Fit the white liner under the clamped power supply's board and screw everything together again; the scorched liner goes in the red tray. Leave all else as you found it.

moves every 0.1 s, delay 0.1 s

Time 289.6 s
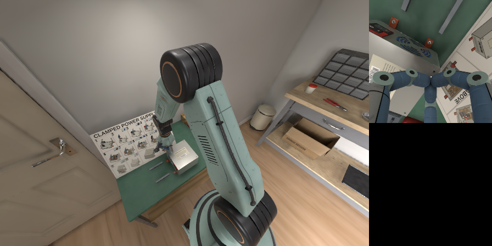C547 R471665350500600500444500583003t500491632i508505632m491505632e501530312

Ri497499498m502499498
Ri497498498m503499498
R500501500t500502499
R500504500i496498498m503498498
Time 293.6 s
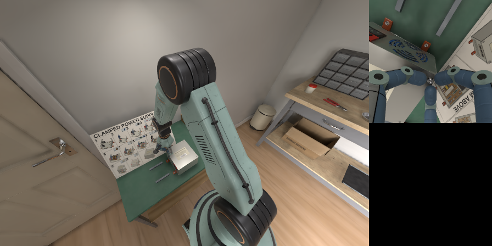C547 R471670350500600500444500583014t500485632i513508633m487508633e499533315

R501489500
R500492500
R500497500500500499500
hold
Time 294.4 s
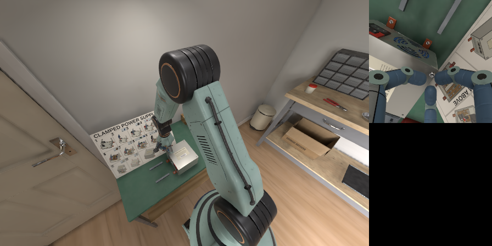C547 R473666351501600500444501583015t500485632i513508633m487508633e501531313

R554497516
R558497517500500500500
R560498517
R562500515
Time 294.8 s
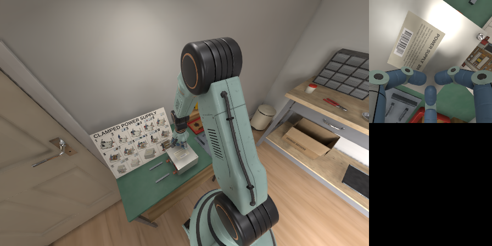C547 R496665357500600500444500583015t500485632i513508633m487508633e513528317

R562503513
R561508509
R562513505
R561516501
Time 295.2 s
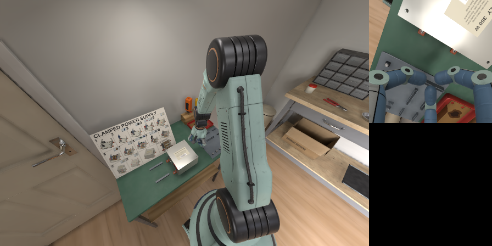C547 R523667363499600499444500583015t500485632i513508633m487508633e527528321

R560519499
R556521499
R553524500
R539526502
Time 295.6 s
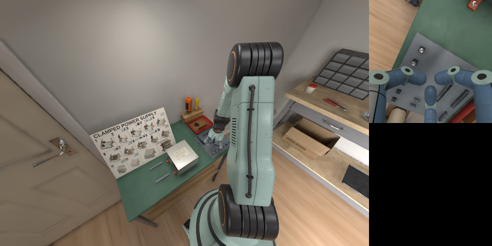C547 R549675363500600499444500583015t500485632i513508633m487508633e541533328

R523526505
R510517503
R503506501
hold
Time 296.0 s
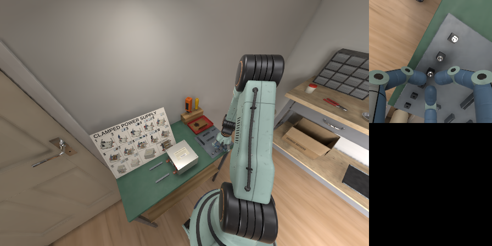C547 R561685364500600499444501583015t500485632i513508633m487508633e549541334

hold
R500506500
R500511500
R500511501
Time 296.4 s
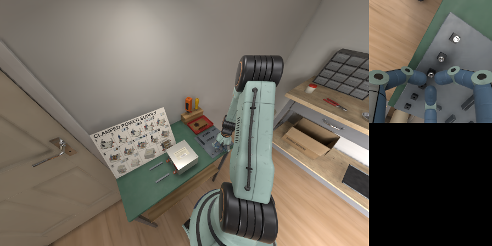C547 R561686364501600500444501583015t500485632i513508633m487508633e550542335

R500508501
R500504500
hold
hold
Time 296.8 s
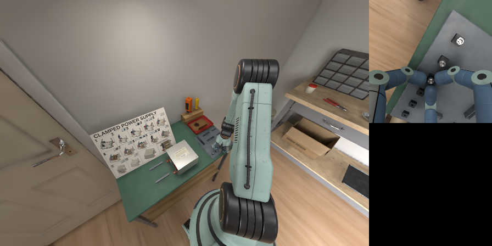C547 R561689364501600500444501583015t500485632i513508633m487508633e550545337

Rt500505501i495497500m504497500
hold
hold
Rt500502499i496498498m504498498
Rt500504496i494497495m506497495
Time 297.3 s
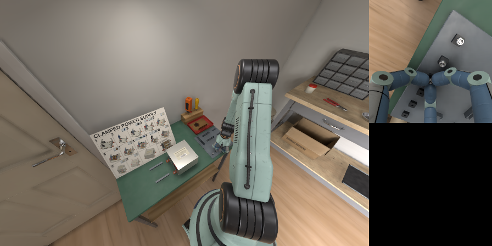C547 R561689364501600500444501583006t500489633i509505633m490505633e550545337

Rt500505496i493496494m508496494
Rt500503498i496498497m504498497
Rt500502499
hold
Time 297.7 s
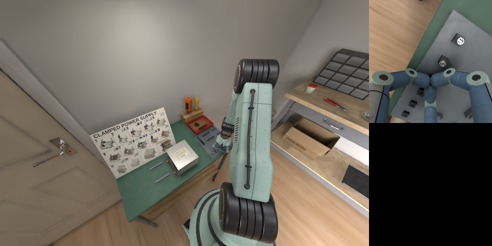C547 R561689364501600500444501583003t500490632i508505632m492505632e550545337

Rt500503498i495497496m505497497
Ri494497496
Rt500504498i494496495m506497496
R499500500
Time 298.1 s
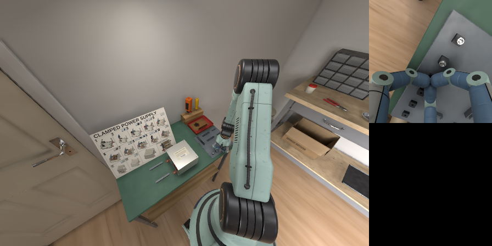C547 R561689364501600500444501583003t500490632i508505632m491505632e550545337

hold
Rt500503498
hold
hold
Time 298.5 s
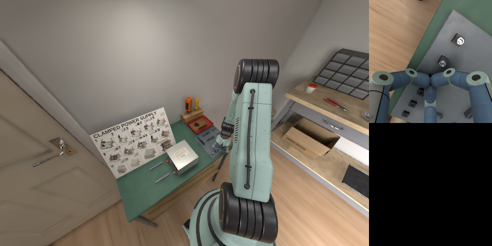C547 R561689364501600500444501583003t500490632i508504632m491505632e550545337

R499499500
R499498500
R499497500
R499496500
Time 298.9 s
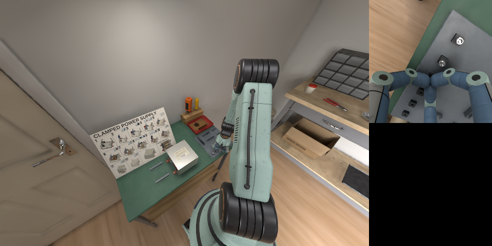C547 R561689364501600500444501583003t500490632i508504632m491505632e550545337

R499493500
R499491500
R500494500
hold
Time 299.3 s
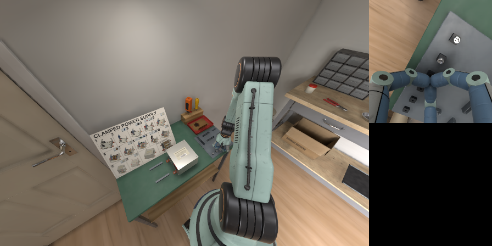C547 R561686364501600500444501583003t500490632i508504632m492505632e549543335

hold
hold
R502504500
R505507500
